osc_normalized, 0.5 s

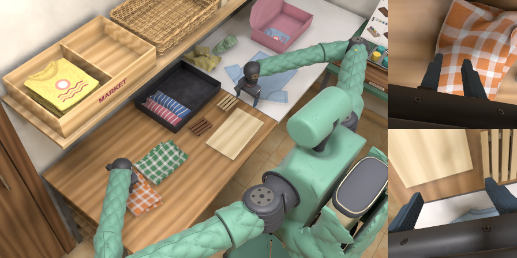R 570 -362 912, 0 0 -100, 100 4 0, 95. L 634 406 852, 1 0 -100, -14 -99 -1, 30. Base. Camera -135 878 2474, 39 -46 -80, -73 -68 4

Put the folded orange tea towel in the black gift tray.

[0.002, 0.001, -0.001, 0.000, 0.000, 0.000, -0.73, -0.001, -0.004, -0.092, 0.000, 0.000, 0.000, 0.46, 0.000, 0.000, 0.000]
